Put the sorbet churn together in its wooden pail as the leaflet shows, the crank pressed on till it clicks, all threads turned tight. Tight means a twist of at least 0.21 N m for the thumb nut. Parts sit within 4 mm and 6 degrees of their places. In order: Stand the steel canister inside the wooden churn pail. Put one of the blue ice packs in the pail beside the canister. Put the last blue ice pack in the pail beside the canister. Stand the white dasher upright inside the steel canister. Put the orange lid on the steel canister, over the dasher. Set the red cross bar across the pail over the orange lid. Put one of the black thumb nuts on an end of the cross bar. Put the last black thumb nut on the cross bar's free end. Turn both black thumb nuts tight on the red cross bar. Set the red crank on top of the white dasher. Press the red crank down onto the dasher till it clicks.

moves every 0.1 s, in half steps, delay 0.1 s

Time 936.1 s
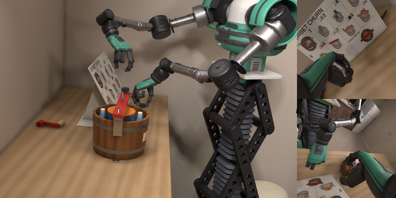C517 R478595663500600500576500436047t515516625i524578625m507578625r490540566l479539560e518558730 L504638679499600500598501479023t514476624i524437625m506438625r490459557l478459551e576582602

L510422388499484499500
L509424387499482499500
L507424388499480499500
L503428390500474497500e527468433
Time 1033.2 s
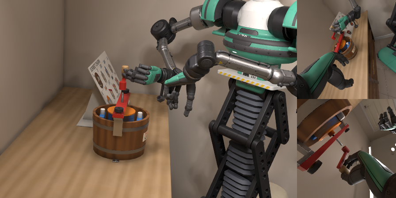C517 R483591623403476505494503400019t515528624i523563625m506562625r490542556l478542551e522562719 L530599541500600500552500415052t515486624i524419625m507420625r490460566l479461560e620564533

R504514499
R503512500499502501500
R503510500
R501512501
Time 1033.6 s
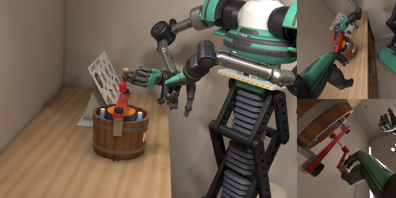C517 R484593622403475506493502400019t515528624i523563625m506562625r490542556l478542551e522564718 L530599541500600500552500415052t515486624i524419625m507420625r490460566l479461560e620564533

R500512500
R500512500
R501510499
R500510500
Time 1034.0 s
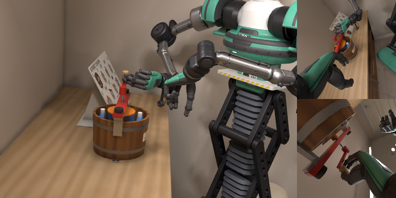C517 R484596622403475506493502400019t515528624i523563625m506562625r490542556l478542551e522565717 L530599541500600500552500415052t515486624i524419625m507420625r490460566l479461560e620564533

R500508500
R500506500
R501504501
hold
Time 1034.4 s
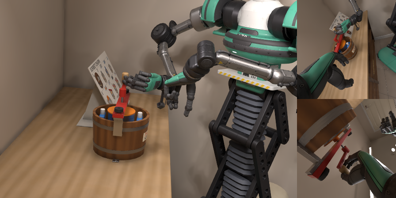C517 R484597622403475506493502400019t515528624i523563625m506562625r490542556l478542551e523566717 L530599541500600500552500415052t515486624i524419625m507420625r490460566l479461560e620564533

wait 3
Rt501518495i499491498m500492497
Rt500501500i500499500m500499500
Rt500499500i500501500m500501500
Rt500499500i500502500m500502500
Rt500499499i500502499m500502499
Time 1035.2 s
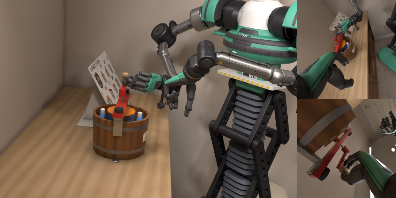C517 R484598623403475506493502400024t515525625i524564626m506564626r490542556l478542551e523566717 L530599541500600500552500415052t515486624i524419625m507420625r490460566l479461560e620564533

R501498499t500498500i500503500m500503500
R513494499t500493500i500508500m500508500r500500503l501498502
R526490498t500494500m500508500r500499504l501498503
R542484498t500497500r500497505l500498506
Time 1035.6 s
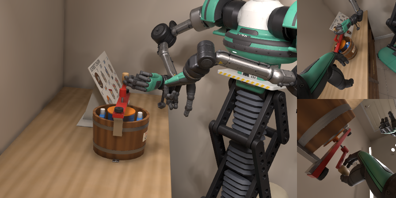C517 R486597622403475506493502400036t515520625i524571626m506571625r490542559l479540553e523566717 L530599541500600500552500415052t515486624i524419625m507420625r490460566l479461560e620564533

R552480497r500499505
R550480497r500500504
R540484498r500501503l501500502
R523490498r500500502l501500502
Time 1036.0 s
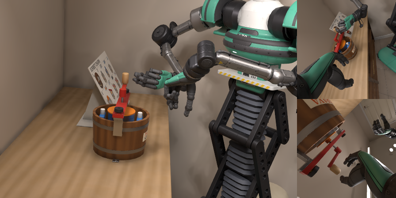C517 R495593622403475506493502400038t515520625i524573626m506573625r490540564l478539557e524567717 L530599541500600500552500415052t515486624i524419625m507420625r490460566l479461560e620564533

R508496500500500500500m501500500r500500502
R500500500
hold
hold
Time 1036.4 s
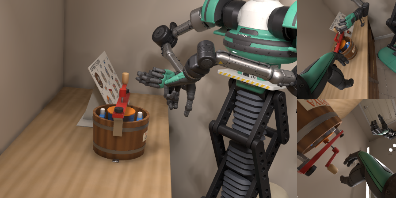C517 R497593622403475506493502400038t515520625i524573626m507573625r490540566l479539559e524568717 L530599541500600500552500415052t515486624i524419625m507420625r490460566l479461560e620564533

Lt505498501i500497500m500499500
Lt529484499i500484499m500487502r500500505l500500501
Lt549461487i501463491m499462499r498490535l500499514
Lt548441469i502452481m498443487r493448554l492477540
Lt520433456i502458475m498445476r493405530l483435536
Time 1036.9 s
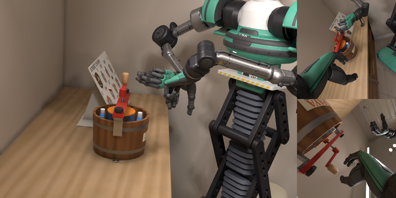C517 R497593622403475506493502400038t515520625i524573626m507573625r490540566l479539559e524568717 L530599541500600500552500415054t545471623i525401624m506403627r490461577l479462564e620564533

Lt492446462i501476482r495413499l481424512
Lt485469477i500489490l486443487
Lt495491491i499500501m500498498r500487491
Lt497506505i493522518m499517512r500506504l498495495
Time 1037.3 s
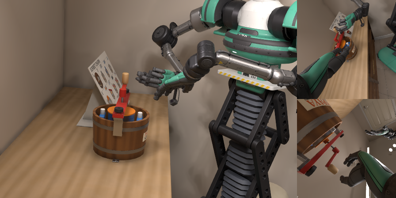C517 R497593622403475506493502400038t515520625i524573626m507573625r490540566l479539559e524568717 L530599541500600500552500415030t560399575i526358599m505349604r483363605l459383591e620564533

Lt493521513i491555529m499570519r502544516l502519511
Lt481535513i492579521m501600487r505585496l513561509
Lt470543502i498569506m502581459r507583459l518574482
Lt472536494i501542497m503536457r505548447l514555461
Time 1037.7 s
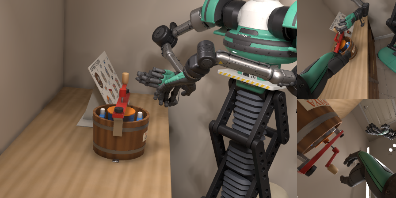C517 R497593622403475506493502400038t515520625i524573626m507573625r490540566l479539559e524568717 L530599541500600500552500415000t551418587i516411628m503420621r485412619l463407603e620564533

Lt481521493i501515497m501507480l510520466
Lt492509497i500504499m500502493r500501489
Lt497502498m500500495l501500494
R500500514e497488508 L490498512501494501500t498502499r500500499l500499496
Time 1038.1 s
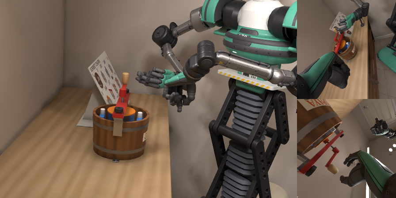C517 R497593622403475506493502400038t515520625i524573626m507573625r490540566l479539559e524568717 L530599541500600500552500415000t524453582i517450625m506456578r490460567l478462564e620564533

R498500538e499472528 L475494535504480504500
R495498568 L456490561507466507500t498502499
R492500590 L438488583508452512500l500500499
R493500595 L428486599510444513500
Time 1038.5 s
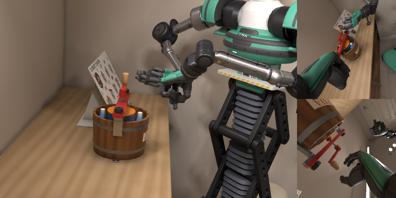C517 R496593631403475506493502400038t515520625i524573626m507573625r490540566l479539559e525560725 L523597549496600503566505425000t521456580i517452625m506456574r490460566l478461560e619567535

R494500580 L425486604511442514500
R496500554 L422486604512442516500
L421486603512440516500
L421486603511440514500
